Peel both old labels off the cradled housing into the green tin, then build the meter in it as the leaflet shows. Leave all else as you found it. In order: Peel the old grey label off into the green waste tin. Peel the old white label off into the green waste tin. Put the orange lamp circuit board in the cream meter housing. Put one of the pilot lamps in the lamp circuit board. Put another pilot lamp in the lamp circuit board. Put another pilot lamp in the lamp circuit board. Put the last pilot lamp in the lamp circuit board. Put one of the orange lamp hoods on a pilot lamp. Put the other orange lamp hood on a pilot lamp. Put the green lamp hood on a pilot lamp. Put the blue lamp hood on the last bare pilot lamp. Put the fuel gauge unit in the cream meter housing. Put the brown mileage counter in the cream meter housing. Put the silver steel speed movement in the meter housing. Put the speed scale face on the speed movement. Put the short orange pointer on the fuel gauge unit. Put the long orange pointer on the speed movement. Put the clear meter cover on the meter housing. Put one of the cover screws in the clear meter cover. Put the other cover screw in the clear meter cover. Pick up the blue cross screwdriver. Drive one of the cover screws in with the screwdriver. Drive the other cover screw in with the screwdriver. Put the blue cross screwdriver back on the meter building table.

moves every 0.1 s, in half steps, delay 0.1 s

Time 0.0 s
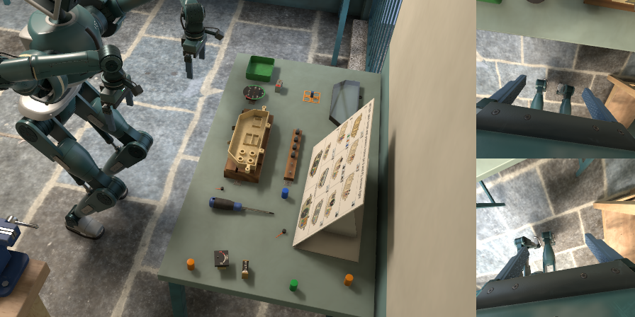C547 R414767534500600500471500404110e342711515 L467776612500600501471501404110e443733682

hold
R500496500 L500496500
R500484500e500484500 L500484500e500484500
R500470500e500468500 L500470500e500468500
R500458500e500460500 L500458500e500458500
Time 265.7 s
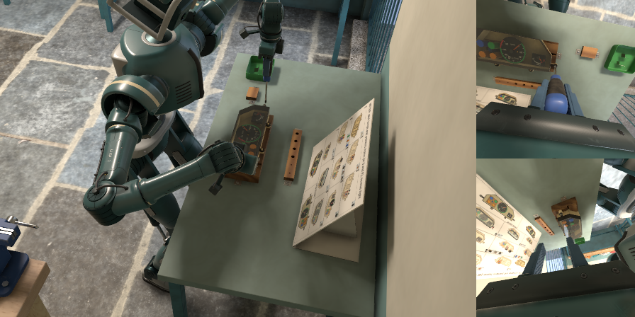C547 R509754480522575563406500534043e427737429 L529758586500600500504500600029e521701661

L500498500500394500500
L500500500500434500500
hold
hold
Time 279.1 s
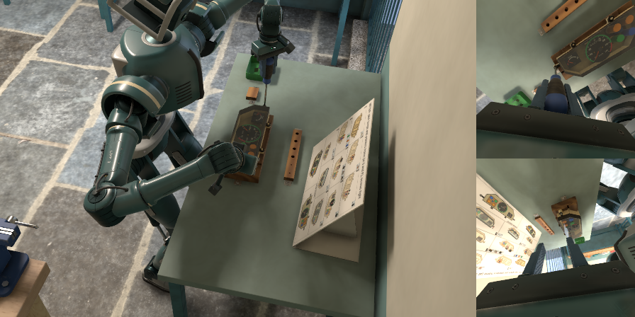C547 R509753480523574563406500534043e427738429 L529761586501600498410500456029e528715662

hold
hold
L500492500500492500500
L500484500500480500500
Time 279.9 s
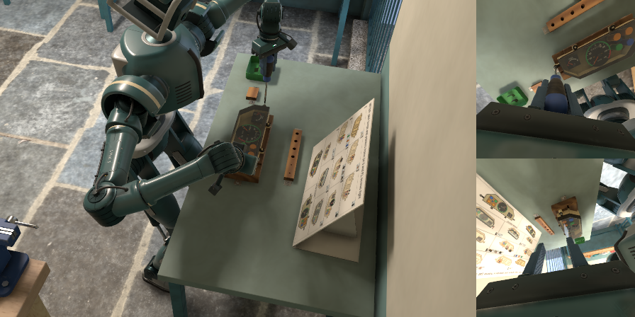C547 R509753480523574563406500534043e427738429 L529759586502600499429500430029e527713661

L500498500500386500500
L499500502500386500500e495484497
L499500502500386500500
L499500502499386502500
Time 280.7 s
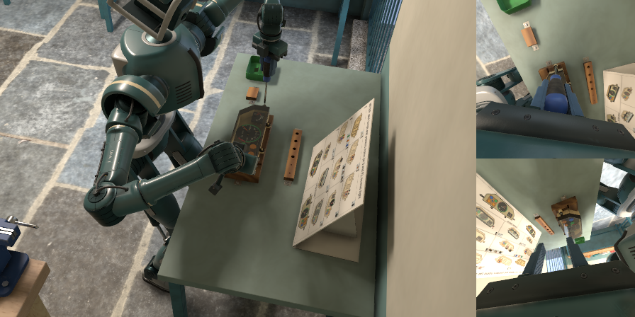C547 R509753480523574563406500534043e427738429 L529759587501600503586501449029e525705660

L500500500500386500500
L500498500500388500500
L498498499500388500500e490484501
L498500499500386500500
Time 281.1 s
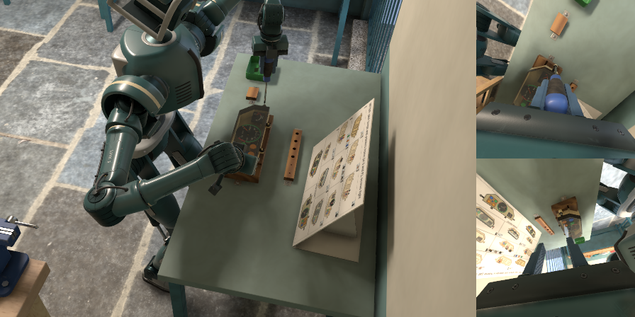C547 R509753480523574563406500534043e427738429 L529759586498600502594501533029e523702660

L498500499500386500500e487484502
L501500498500386500500
L501498498500388500500
L501498498500386500500e486482501
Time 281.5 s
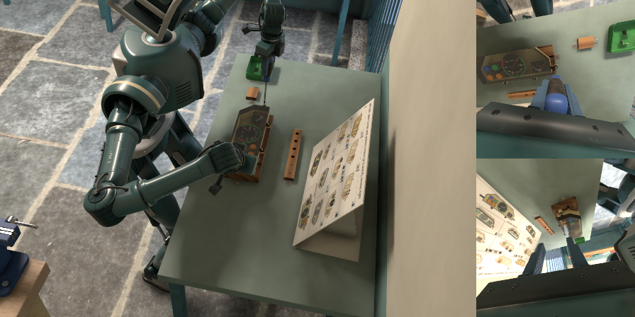C547 R509753480523574563406500534043e427738429 L529759586497600500535501594029e521699660

L500500500500388500500
L500500500500394500500e495498504
L500500500500434500500
hold
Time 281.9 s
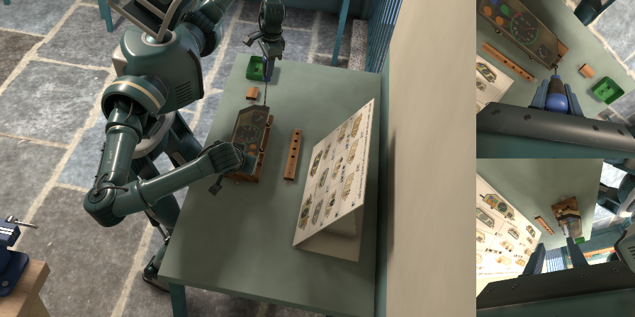C547 R509753480523574563406500534043e427738429 L529759586498600498464501593029e519697661

hold
L500500500500500500500
hold
hold
L499504502
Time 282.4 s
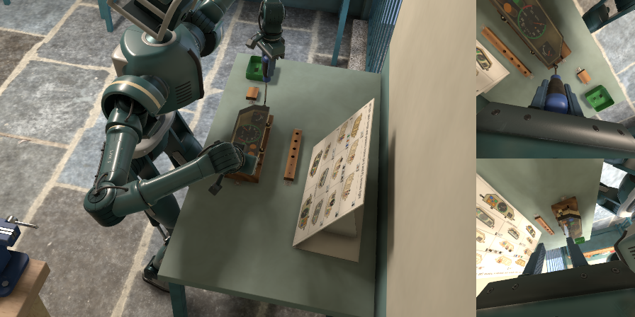C547 R509753480523574563406500534043e427738429 L529759586498600498455501589029e519697661

L499508502
L499510502
L500512500500508500500
L500508500500548500500
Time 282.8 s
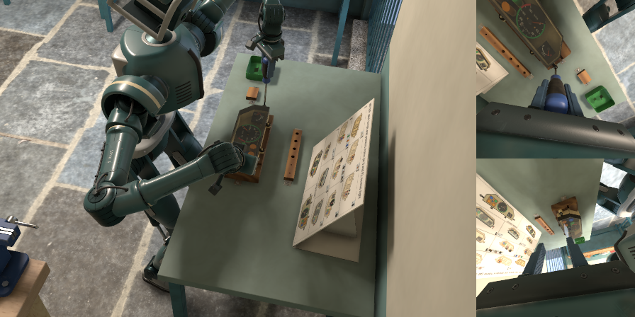C547 R509753480523574563406500534043e427738429 L529761586498600498455501589029e519698661

L499504502500592500500
L501504503500610500500
L501504503500614500500e511514497
L502504501500616500500
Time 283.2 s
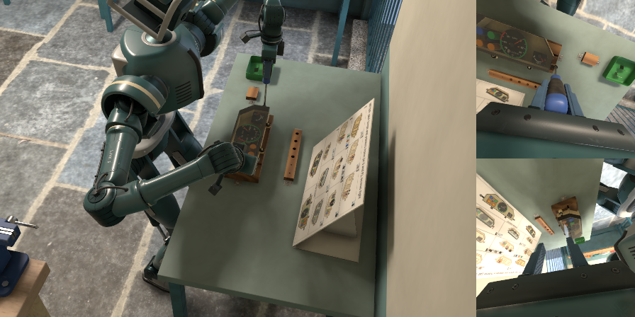C547 R509753480523574563406500534043e427738429 L529761587498600500531501595029e522702661

L502504501500616500500
L502504501500616500500e509512496
L502504501501616498500
L502504501501616498500
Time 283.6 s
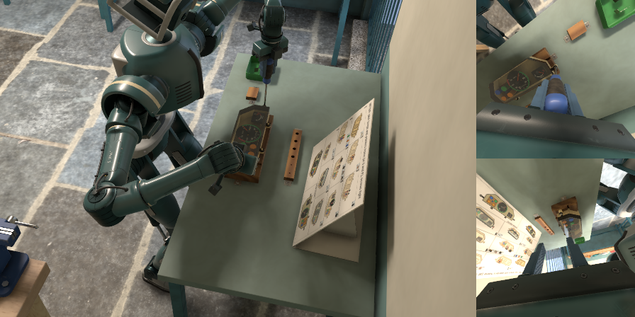C547 R509754480523574563406500534043e427738429 L529761587498600501589501546029e524704661

L502504501500614500500e507512499
L502504501500616500500
L502504501501616498500
L503504499501616498500e506514501
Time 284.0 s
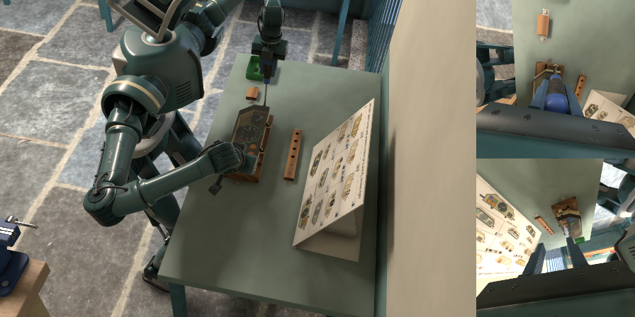C547 R509753480523574563406500534043e427738429 L529761587500600502588501452029e526708660

L503504499501616498500
L501504498501616498500e505512503
L501504498501616498500
L501504498500616500500
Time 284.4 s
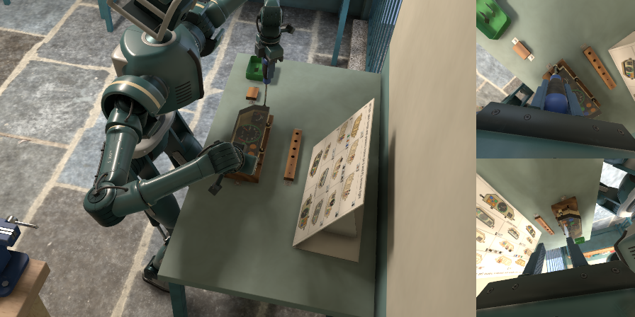C547 R509753480523574563406500534043e427738429 L529761586502600502520501402029e527711660

L503504499498614499500e499512506
L500504500498616499500
L500504500498616499500
L501504498500616500500
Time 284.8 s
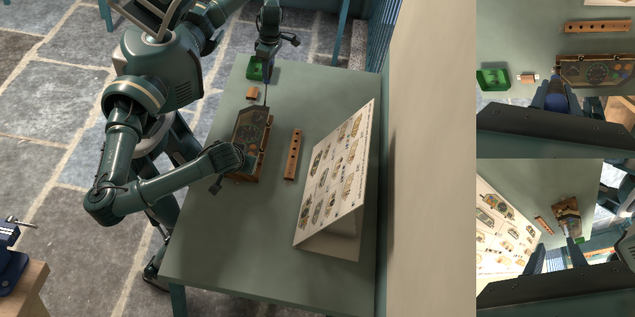C547 R509753480523574563406500534043e427738429 L529761586502600499438500422029e528714661

L501504498500606500500e502508501
L500504500498566499500
L500504500498524499500
hold
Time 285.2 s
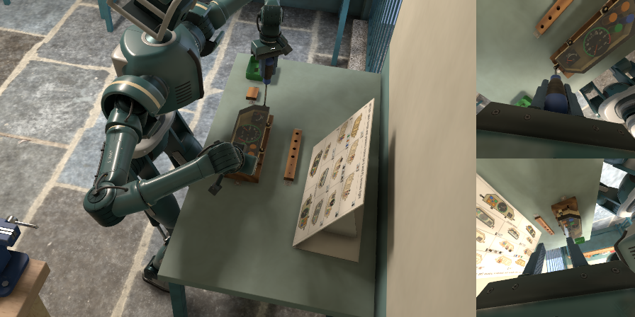C547 R509753480523574563406500534043e427738429 L529761586501600498408500462029e528715662

hold
L500494500500494500500
L500486500500482500500
L500488500500444500500
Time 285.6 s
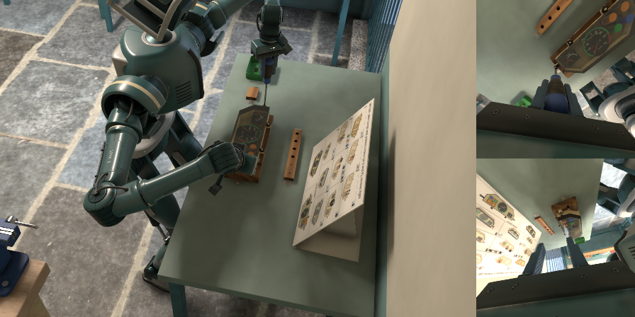C547 R509753480523574563406500534043e427738429 L529760586501600498410500457029e528715661

L500494500500406500500
L500498500500392500500e496484498
L500500500500388500500
L500500500500388500500
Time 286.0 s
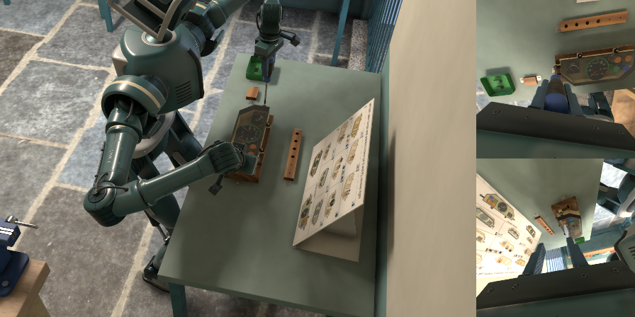C547 R509753480523574563406500534043e427738429 L529759586502600500466501406029e527712661

L501500503500386500500e494484499
L501500503500386500500
L499498502500386500500
L498500499499388502500e494484499
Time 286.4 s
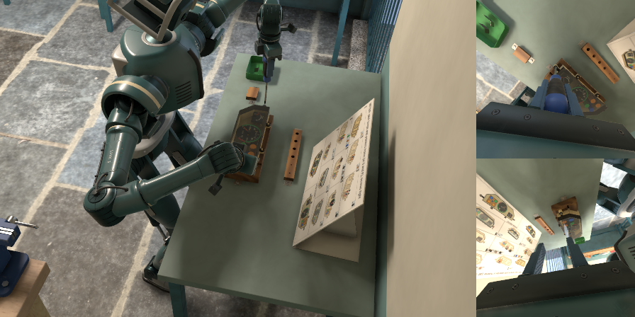C547 R509753480523574563406500534043e427738429 L529759587502600502550501413029e526709660

L498500499500386500500
L499498502500386500500
L499500502500386500500e492486502
L500500500500388500500
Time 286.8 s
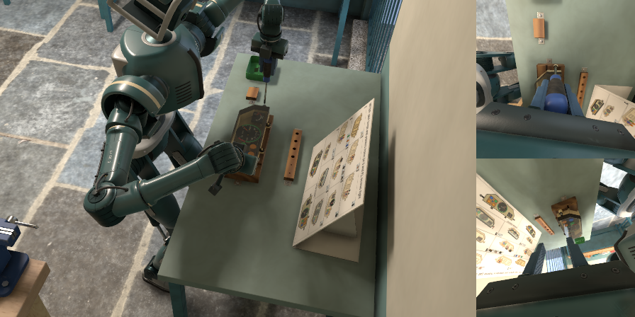C547 R509753480523574563406500534043e427738429 L529759587499600503598501482029e525706660

L498498499500388500500
L498500499500386500500e490484501
L498500499500386500500
L498500499500386500500
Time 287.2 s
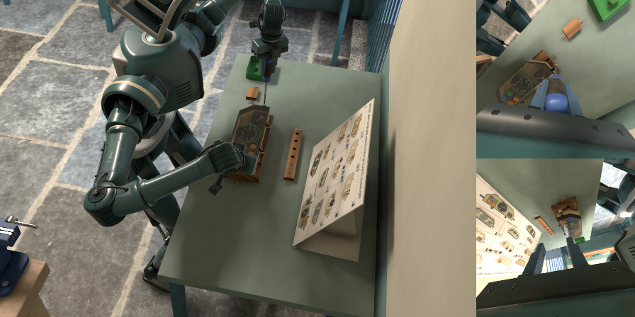C547 R509753480523574563406500534043e427738429 L529759587498600502584501554029e524703660

L500500500500386500500e487484502
L501498498500386500500
L499498497500388500500
L499500497500388500500e486482501
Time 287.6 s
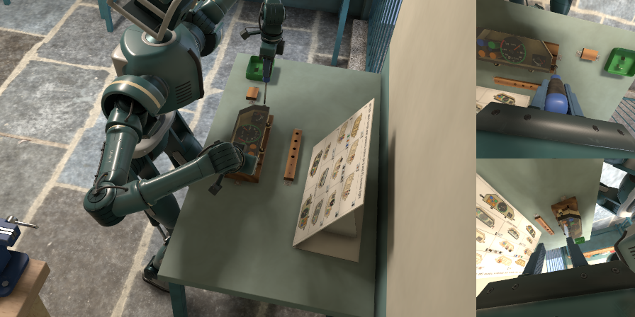C547 R509753480523574563406500534043e427738429 L529759586498600499502501600029e521699661

L500500500500394500500
L500498500500434500500
L500500500
hold
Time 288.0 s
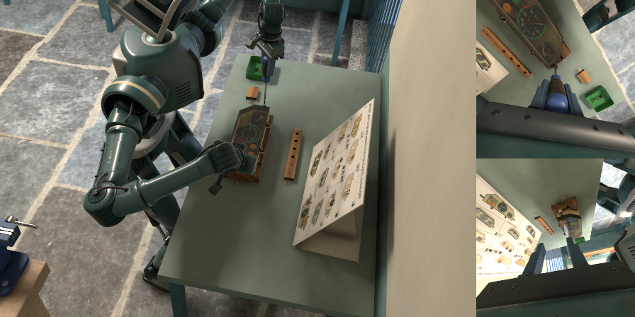C547 R509753480523574563406500534043e427738429 L528759586498600498453501588029e519697661

L500500500500500500500
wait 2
L502504501
L502508501
L502510501e508514502
